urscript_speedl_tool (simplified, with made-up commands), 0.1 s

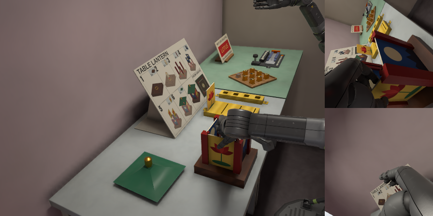R 475 233 1359, -62 -2 -78, -78 -3 62, 96, tips 15 -12 123, 21 106 124, 4 106 125, -13 107 122, -28 104 102. L 151 577 751, -39 87 30, -46 10 -88, 10, tips 15 -30 125, 15 -65 126, 7 -44 69, -10 -41 62, -22 -40 56. Base. Camera 725, -5 49 87, 100 9 0

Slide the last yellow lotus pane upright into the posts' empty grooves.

right: speedl(in_tool([0.000, 0.000, 0.000, 0.00, 0.00, 0.00]), a=5)
right: rq_move(0)
right: set_thumb([0.000, 0.000, 0.000])
right: set_index([0.000, 0.000, 0.000])
right: set_middle([0.000, 0.000, 0.000])
right: set_ring([0.000, 0.000, 0.000])
right: set_little([0.000, 0.000, 0.000])
left: speedl(in_tool([-0.007, -0.009, -0.006, 0.00, 0.00, 0.00]), a=5)
left: rq_move(228)
left: set_thumb([0.000, 0.000, 0.000])
left: set_index([0.000, 0.000, 0.000])
left: set_middle([0.000, -0.010, 0.011])
left: set_ring([0.000, 0.000, 0.000])
left: set_little([0.000, 0.001, 0.011])
set_base([0.000, 0.000, 0.00])
